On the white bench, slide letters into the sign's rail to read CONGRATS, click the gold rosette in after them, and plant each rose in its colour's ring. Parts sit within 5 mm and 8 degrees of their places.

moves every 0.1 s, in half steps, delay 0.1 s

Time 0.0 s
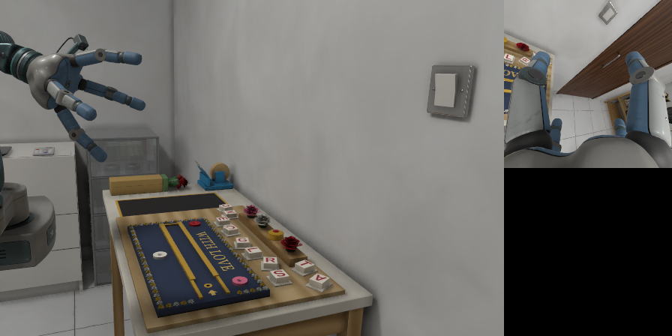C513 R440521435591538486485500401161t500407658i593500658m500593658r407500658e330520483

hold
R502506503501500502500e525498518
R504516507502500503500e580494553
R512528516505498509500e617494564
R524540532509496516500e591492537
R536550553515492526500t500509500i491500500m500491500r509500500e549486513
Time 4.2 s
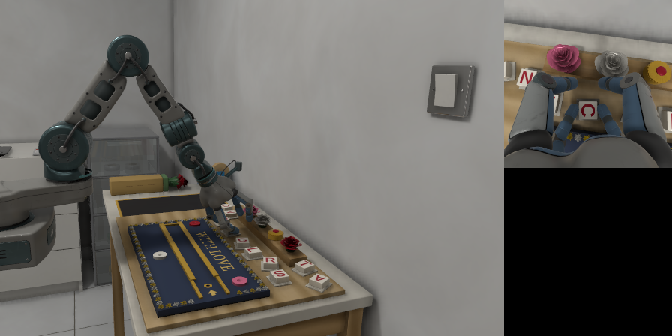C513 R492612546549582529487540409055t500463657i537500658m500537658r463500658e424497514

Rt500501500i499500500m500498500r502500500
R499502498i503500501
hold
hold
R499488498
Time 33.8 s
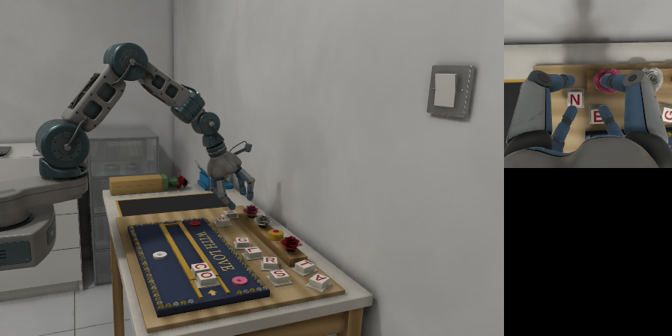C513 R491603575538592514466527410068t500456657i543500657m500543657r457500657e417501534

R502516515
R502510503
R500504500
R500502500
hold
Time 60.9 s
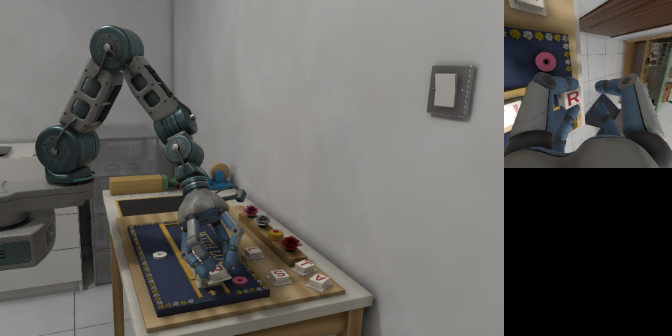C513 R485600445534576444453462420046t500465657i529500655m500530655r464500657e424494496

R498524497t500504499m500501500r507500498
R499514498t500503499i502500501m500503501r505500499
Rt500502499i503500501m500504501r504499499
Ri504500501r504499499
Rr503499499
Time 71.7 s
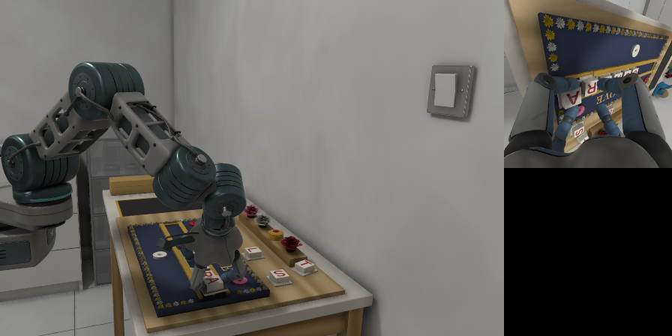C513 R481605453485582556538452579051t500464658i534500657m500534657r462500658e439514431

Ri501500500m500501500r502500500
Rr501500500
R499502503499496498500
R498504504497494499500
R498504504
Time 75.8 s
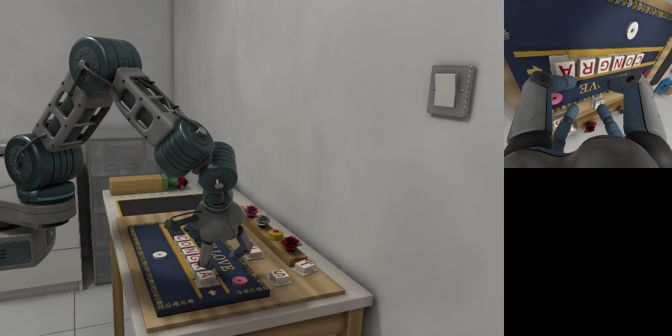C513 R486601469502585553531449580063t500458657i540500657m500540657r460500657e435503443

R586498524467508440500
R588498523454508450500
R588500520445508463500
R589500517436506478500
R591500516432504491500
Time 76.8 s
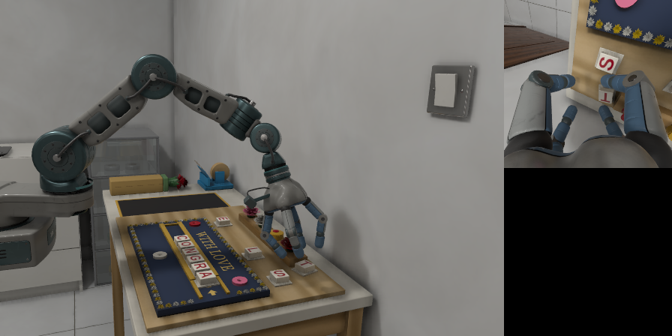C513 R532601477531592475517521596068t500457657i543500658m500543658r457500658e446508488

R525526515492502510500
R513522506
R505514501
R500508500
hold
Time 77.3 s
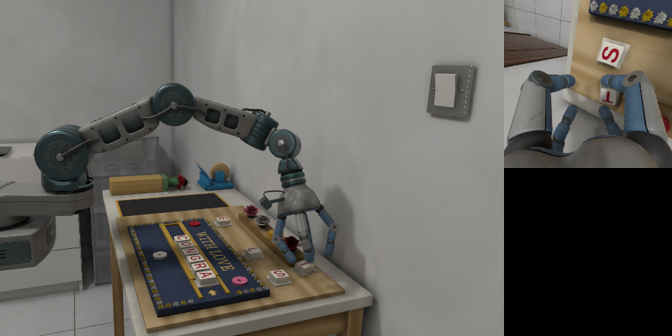C513 R537606479525592469517528595068t500457657i543500658m500543658r457500658e455523495

hold
hold
R511502510499498498500
R520504518497498499500
R517510518
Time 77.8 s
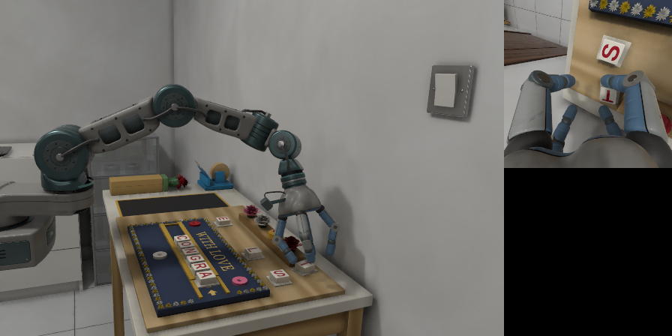C513 R539606480526591469516528595068t500457657i543500658m500543658r457500658e455524496

R506514506
R499520498
R500524500
R501522502
R500516500t500505500i495500500m500495500r505500500
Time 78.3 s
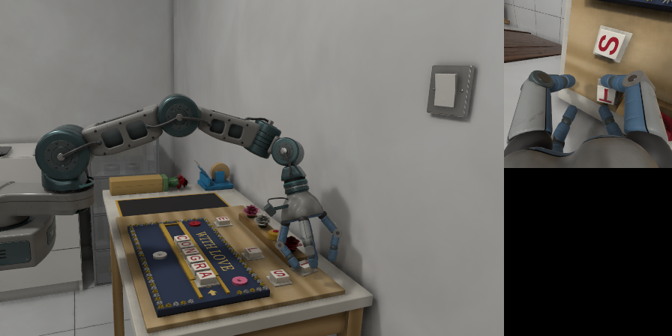C513 R540611482525591468516529594068t500457657i543500658m500543658r457500658e457530498

R498508501
R498504504t500505500i495500500m500495500r505500500
R498502504t500501500i498500500m500498500r502500500
R498502504t500507498i490500497m500490497r510500497
Rt500513495i480500493m500480493r520500493
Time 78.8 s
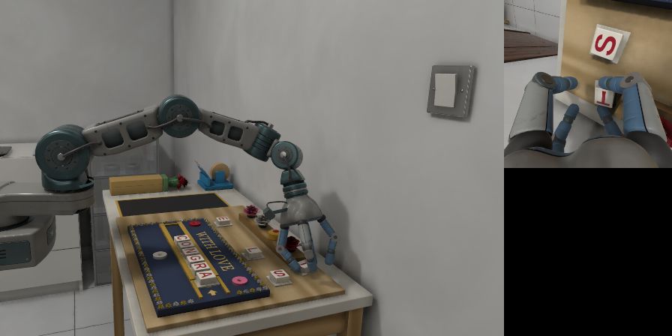C513 R539613482525591468516529594057t500462657i538500658m500538657r462500657e457530498

Rt500515494i476500490m500476490r524500490
Rt500508497i481500493m500481493r513500495
Rt500490504i501500501m500501501r486500505
R500498500r481500508
R498486501i501500501m500501501
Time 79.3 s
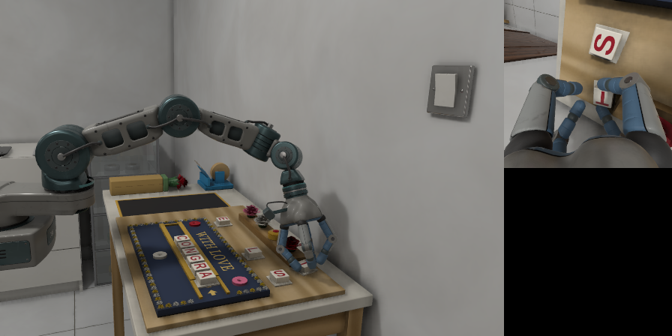C513 R539613482525591468516529594047t500470655i536500657m500536657r475500654e457530498

R496472498
R485454490502502499500t500499501
R468444477502506499500i498500500m500498500
R440448457502512496500
R415462439502516496500
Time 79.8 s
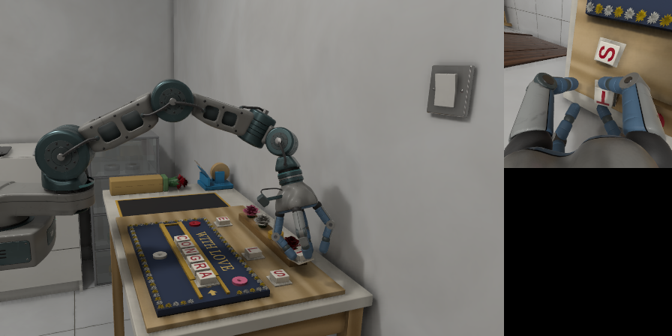C513 R535603479526591468519528594054t500464658i537500658m500537658r465500657e454521496

R400476429502518496500i497500500m500497500
R396488427502518496500i497500499
R395496428503518498500m500497499
R395498428503518498500
R395500428503516498500i497500499
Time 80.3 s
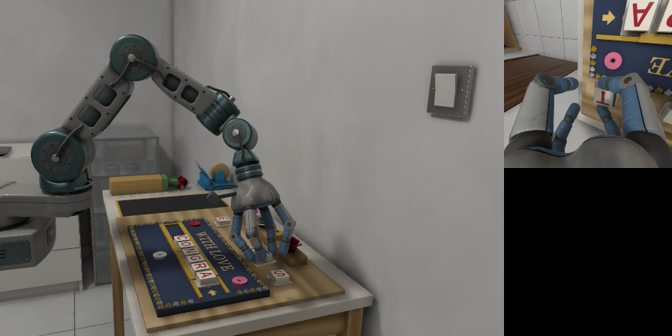C513 R508598460525591466535524591054t500464658i537500658m500537658r465500657e436499485

R398504430503514498500m500497499
R412514438502512499500
R430524453500508500500m500496499
R459532473500504500500i496500499
R481532488i496500498m500496498
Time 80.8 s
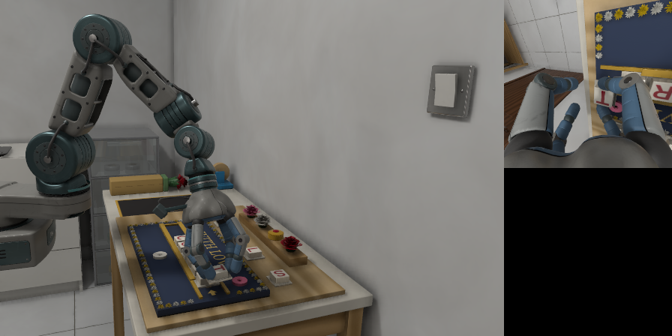C513 R486601445524591465545521587054t500464658i537500658m500536658r465500657e422490476

R494526497
R500514500
R500504500
Ri496500499m500496499
hold
hold
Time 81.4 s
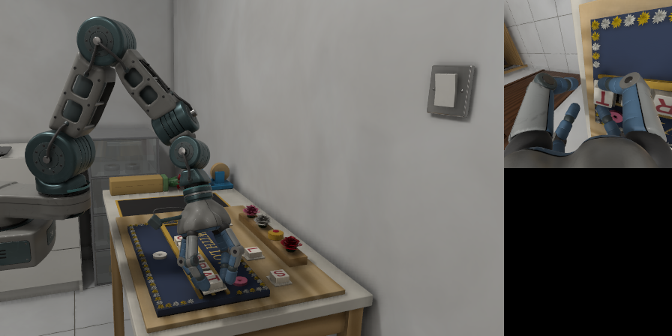C513 R485606444524591465545521587053t500464658i536500657m500536657r465500657e425491475

R502502499501496502500
R505506497504492502500i495500499
R503506498504492502500m500495499
R502506499
R501506502
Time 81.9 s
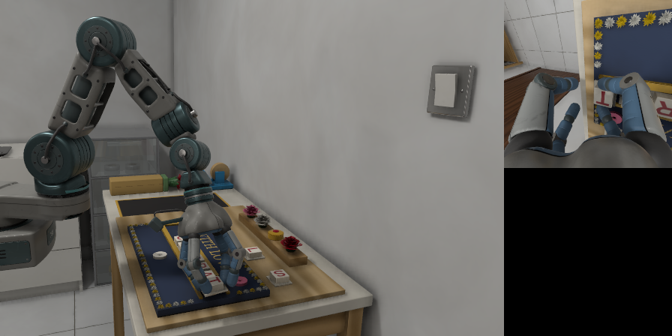C513 R485607444524592468541520589053t500464658i536500657m500536657r465500657e425492473

R500506500
R497504499
R495504499m500495499
R500506500497500506500i495500499
R503506501495500512500
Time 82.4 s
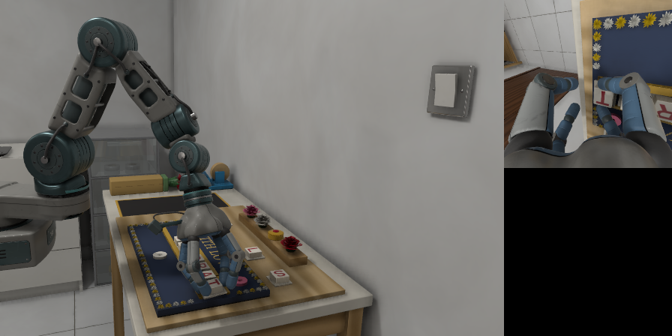C513 R485608443524592468541521589053t500464658i536500657m500536657r465500657e426492473

R505506504494500513500
R505504504495500512500
R504504502i495500500m500494499
hold
hold
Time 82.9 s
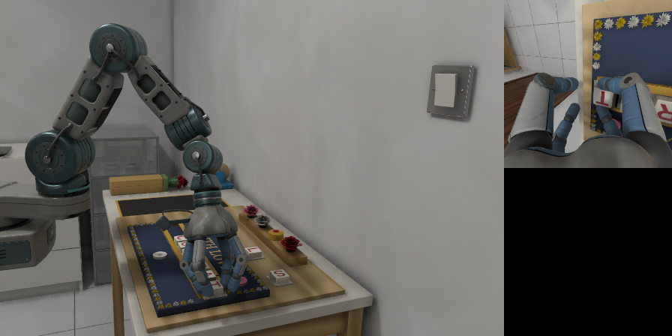C513 R486609444515592465539527588053t500464658i536500658m500536658r465500657e431495475

Ri495500499
hold
R494502510
R490502522
R483502538500500500500
R479502547i496500498
R482502543
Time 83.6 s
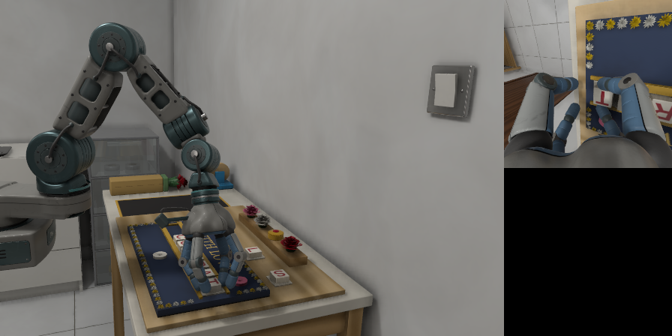C513 R484609448515592465539527588053t500464658i535500658m500536658r465500657e429494478

R488502530t500496500i500500498m500499498r496500500
hold
R498500501t500495500i502500499m500502499r495500500
R501498497t500495500i505500500m500505500r494500500
R502496496i506500500m500506500
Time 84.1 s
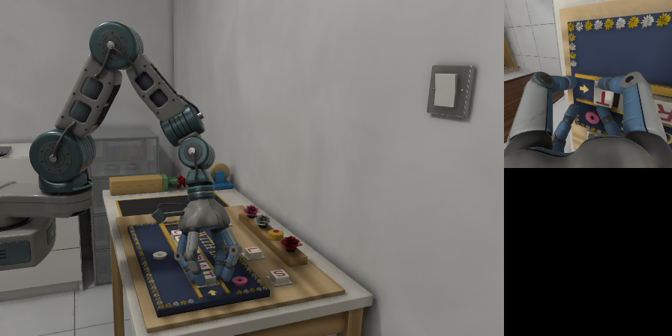C513 R481609455515592465539527588058t500460658i537500656m500537657r461500658e428493482

R501496497i506500500m500506500
Rm500505500r499500500
Ri502500501m500502501
Ri500500501
R502498499
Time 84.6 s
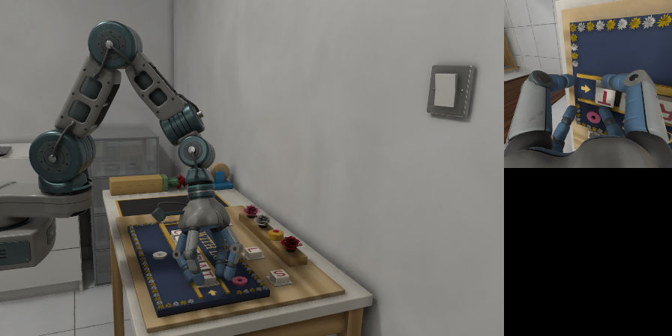C513 R481609454515592465539527588068t500456658i544500657m500543657r456500658e427493481

R502490499
R503478501
R518466508495500499500
R542462517488500495500
R572472527482502492500
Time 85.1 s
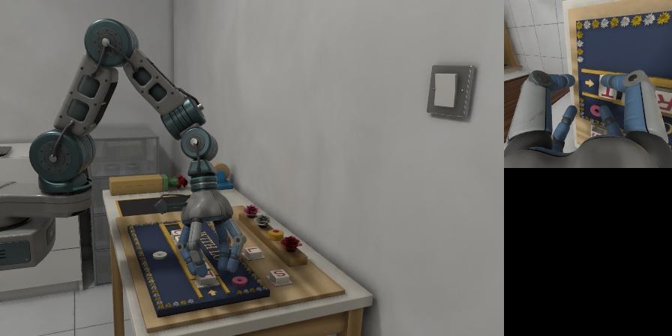C513 R484603455516591463539529587069t500456658i544500657m500544658r456500658e425492482

R595484535478502490500
R605494540475502489500
R605498540475502489500
R592504534478502490500
R576510527483500491500
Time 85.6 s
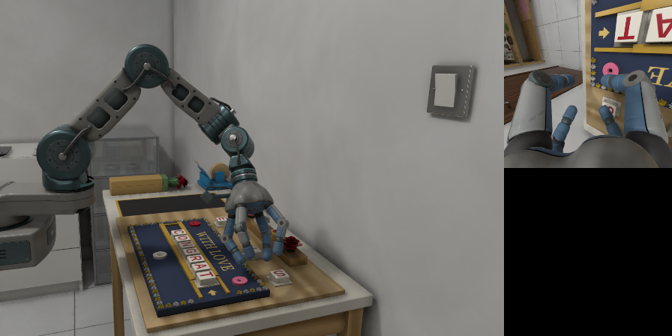C513 R509600464522581445543542580069t500456658i544500657m500544658r456500658e440503496

R549520515
R525524506
R507520500499500498500
R503512501
hold
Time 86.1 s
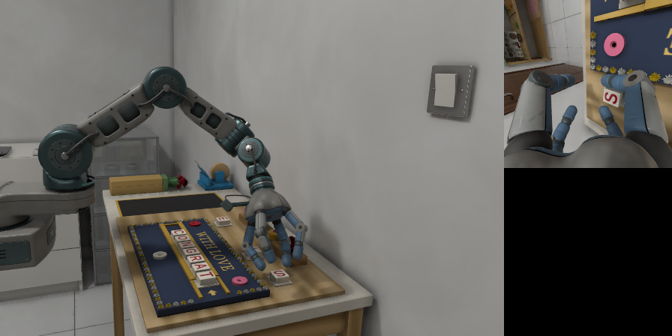C513 R518604467524577441545545577069t500456658i544500657m500544658r456500658e448514503

hold
hold
R512502505
R524506509
R518512508
R505516501
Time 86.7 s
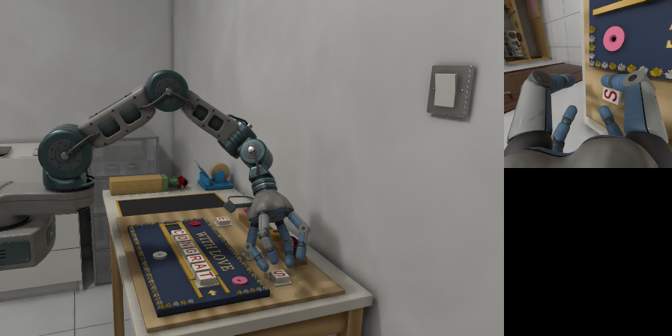C513 R521605468524577441545545577069t500456658i544500657m500544658r456500658e450517503

R500520500
R500524500
R500522500
R500516500t500506500i495500500m500495500r505500500
R498510501
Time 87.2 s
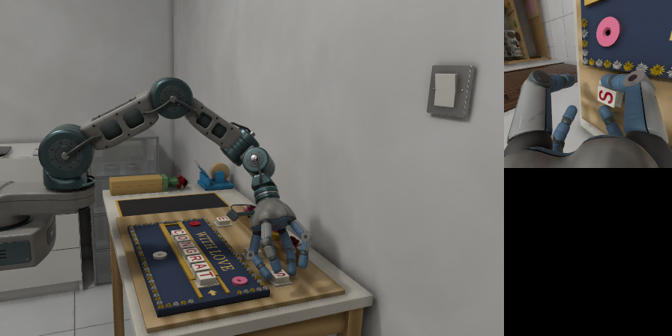C513 R522610468524577441545545577069t500456658i544500657m500544658r456500658e452520504

R498506504t500506500i495500500m500495500r505500500
R499504505t500505500i495500500m500495500r505500500
R499504505t500501500i498500500m500498500r502500500
Rt500507498i491500498m500490498r509500498
Rt500513496i482500494m500482494r518500494
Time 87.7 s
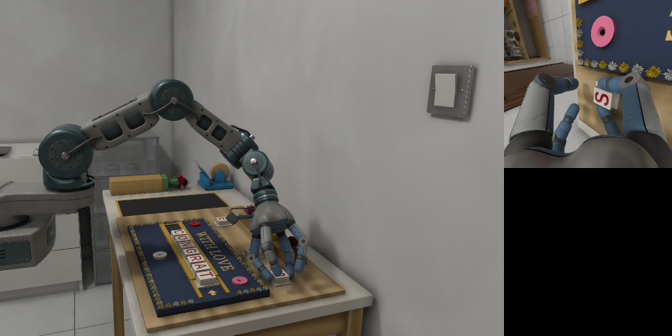C513 R521612469524577441545545577054t500464658i537500657m500537658r463500658e452521505

Rt500514495i479500492m500478492r521500492
Rt500495502i499500500m500499500r495500502
R500496500
R500484500
R496472498500496500500i498500501m500498500
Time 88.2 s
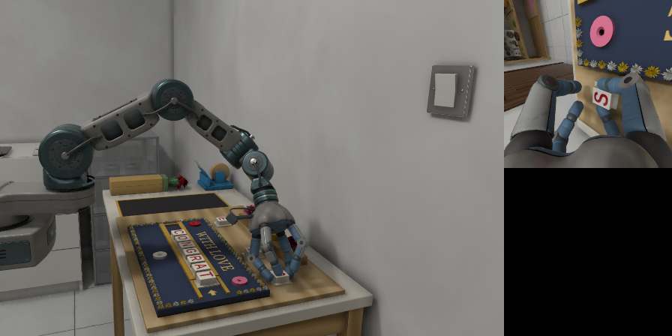C513 R521612469524577441545545577048t500469657i536500657m500536658r471500656e452521505

R488462491500480500500t500499500i497500500
R479456480503460501500m500497500
R466464469504440502500
R455478464505428504500
R448488463505422504500i497500499m500497499
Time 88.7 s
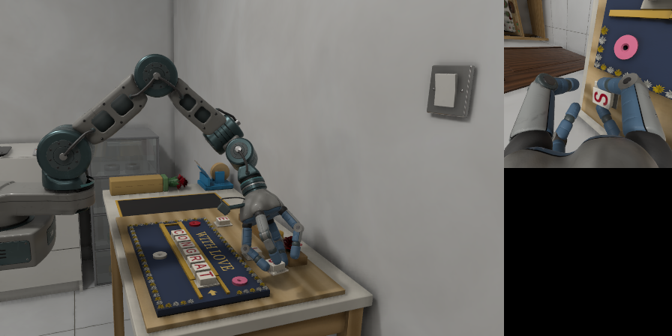C513 R518603465539577450522545587051t500466658i535500658m500535658r466500657e442505496

R447492462503420505500
R446494460504420507500i496500499m500496499
R446496460504420507500
R443498459503420505500m500496498
R441500458501422506500
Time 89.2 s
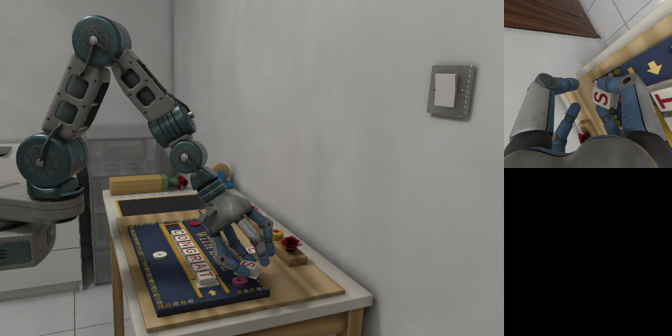C513 R504601456558581489457542580051t500466658i535500658m500535658r466500657e423491466

R442502460501430506500
R449506465502442503500m500495499
R464518475501462502500i495500498m500495499
R478526483501482502500
R489524493
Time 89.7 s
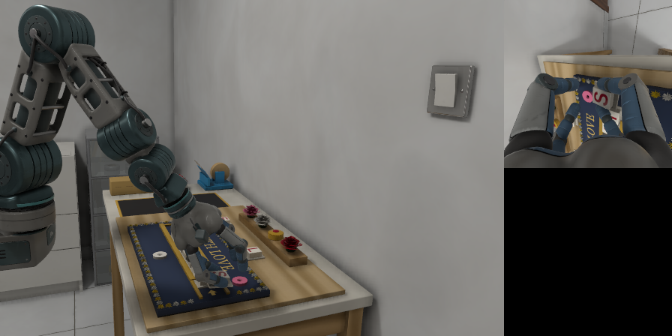C513 R490602448553583520420540545051t500466658i535500658m500535658r466500657e414491443

R495514496501498502500m500494498
R499506498
hold
Rm500494498
Ri494500498
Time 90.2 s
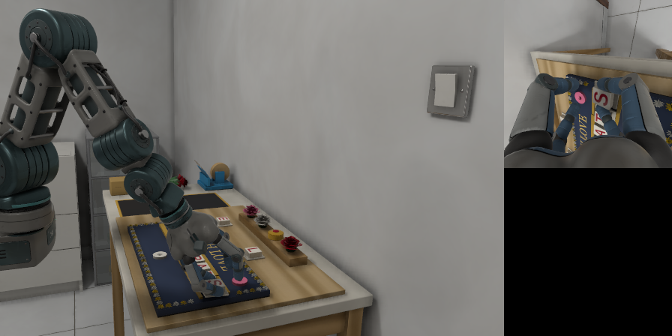C513 R489606447551583522419539543051t500466658i535500658m500535658r466500657e416493440

Rm500493498
R502504499
R502508499498500501500
R502508499
R503506501i493500498
R503504501
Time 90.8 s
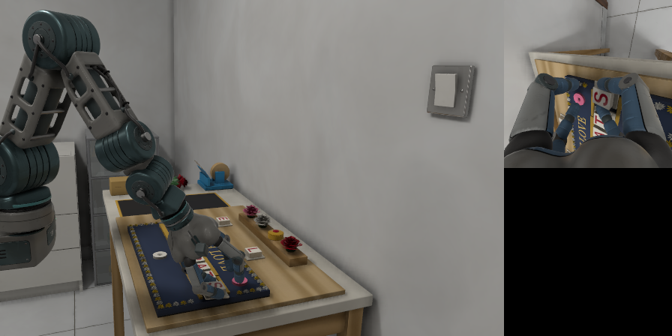C513 R489607447551583521418539542051t500466658i535500658m500535658r466500657e417494440

R503504501499500498500m500492498
R500506500503500494500
R495506499505500488500
R494504497506500487500i492500498
R494502497505500488500
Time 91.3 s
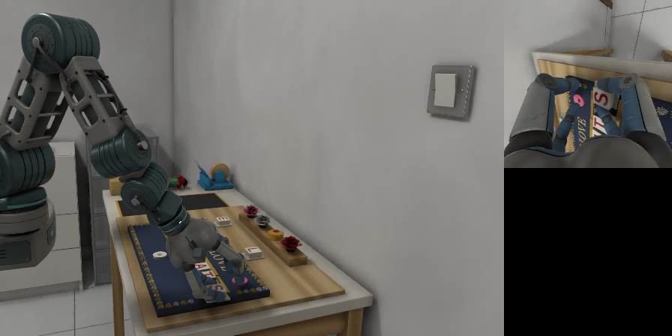C513 R489609447556580523421543543051t500466658i535500658m500535658r466500657e418495437

R497502499503500494500
R498502501
Rm500491498
Ri491500498
Rm500491497
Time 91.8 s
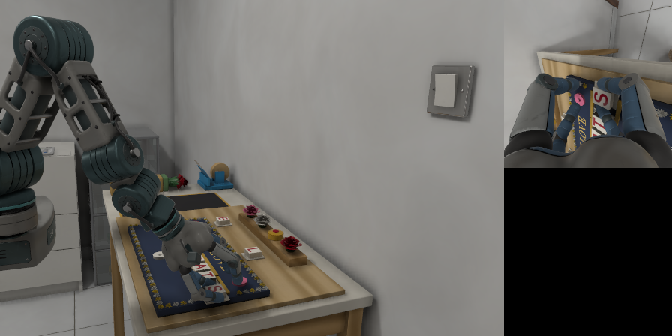C513 R489609447559577524422545544050t500466658i535500658m500535658r466500657e416496434

hold
R498502504i491500497
R495502512i490500497e492500502
R489502525e489500509
R484500535e490496518
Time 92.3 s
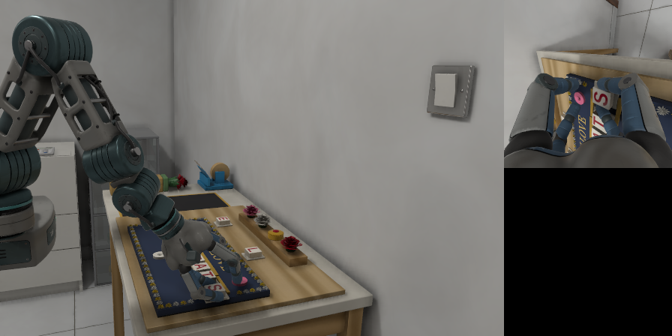C513 R488609448559577524423545544051t500466658i535500658m500535658r466500657e415496434

R483500542500502500500e489494525
R482500543m500490497e492496526
R480500542e491496524
R483502542i489500496e491498524
R485500537e492500521
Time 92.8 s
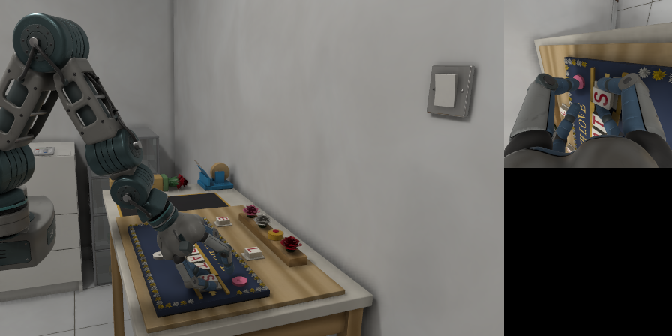C513 R483609459559577524423546545051t500466658i535500658m500535658r466500657e413495440

R488500528m500490496e493498516
R494500517t500496500i493500497m500494497r496500500e496502509
R501498509m500495497e496500505
R505496504t500492500i500500497m500501498r491500500e493502500
R505492501i502500498m500502498r493500500
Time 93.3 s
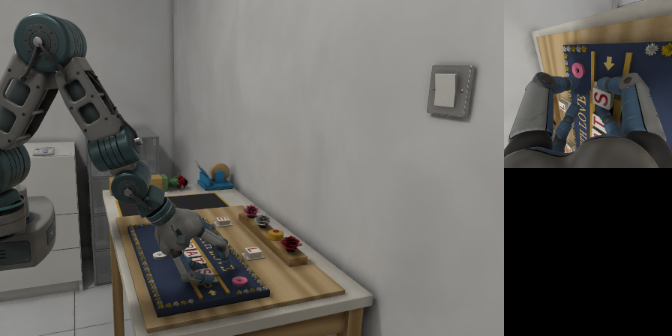C513 R482609465559577524423545545055t500462658i535500657m500536657r463500658e411494444

R505492501i503500499m500503499
Ri504500500m500503500
Ri505500501m500505501
Ri505500502m500505502
hold
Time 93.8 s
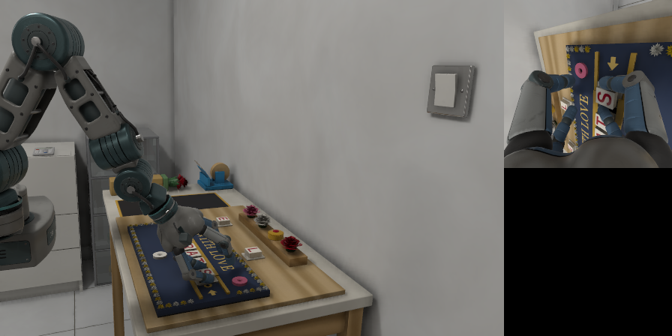C513 R482607465559577524423545545065t500457658i540500656m500541656r457500658e410494444

R498494501
R498486501i501500500m500502501
R501482497507508500500
R506486494520520502500
R508492490530530503500
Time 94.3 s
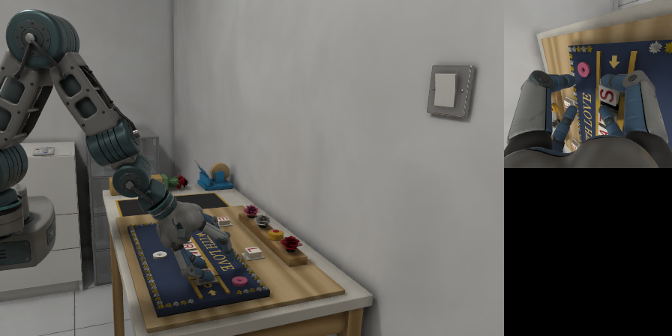C513 R482605465560576524425543550068t500457658i543500657m500544658r456500658e407493443

R507498489534534503500
R506502490530528503500
R507508491520520502500
R503510498510510501500
R498506508
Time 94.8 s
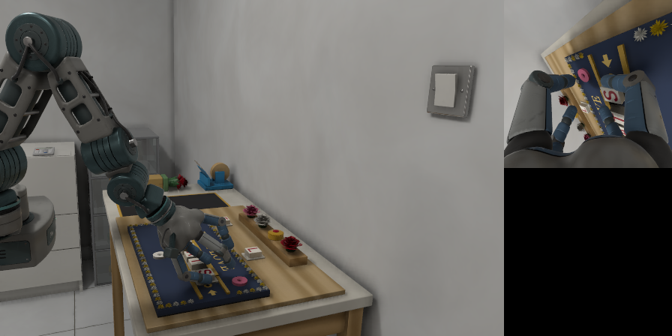C513 R484605462564572527439526575068t500457658i543500657m500544658r456500658e409495440

R491502517
R490500522
R490500522e491500512
R492500518e489504509
R495498512
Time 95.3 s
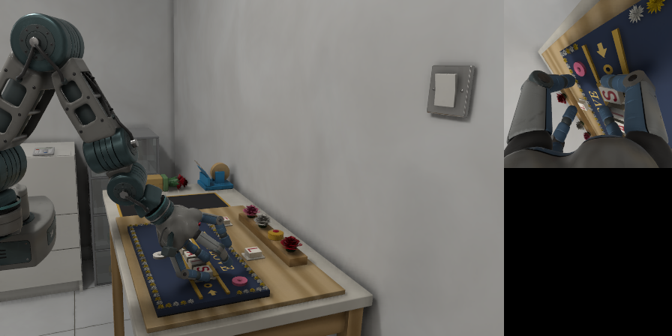C513 R482606467564572527439526575068t500457658i543500657m500544658r456500658e410495442

R498500508
hold
hold
hold
hold
R500486500
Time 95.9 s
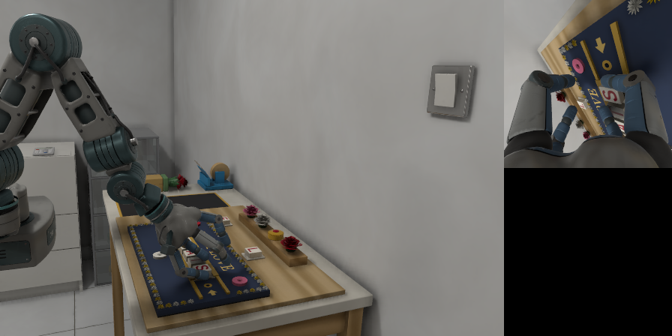C513 R482606468564572527439526575068t500457658i543500657m500544658r456500658e409495443

R502472503t500494500i506500501m500505500r495500500
R513458518497498499500t500493500i508500501m500507500r493500500
R529454537494494497500i506500500
R552462565491488496500
R569474585488484495500
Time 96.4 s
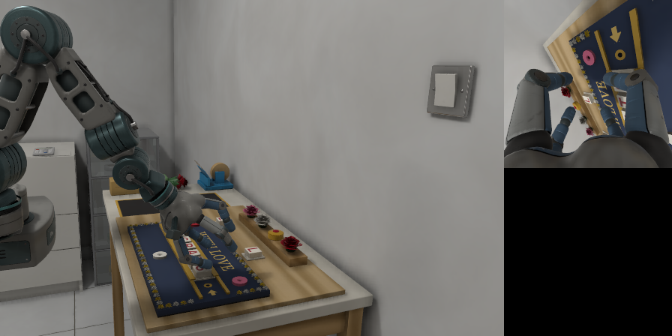C513 R485598472564572527438528573080t500450658i550500658m500549658r451500658e404491446

R579484595485484495500
R580490597484484493500
R579494598484484493500
R577496599486484492500e554530561
R577498599486486492500
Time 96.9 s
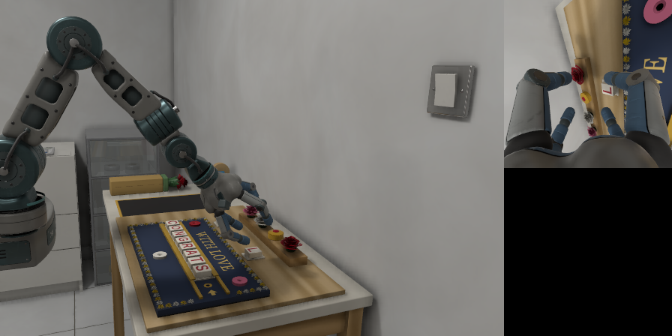C513 R505593496563572528429539559082t500450658i550500657m500550658r450500658e417494461

R575500595487486494500
R569504585490488494500
R555510570492492495500
R535518544
R520524526
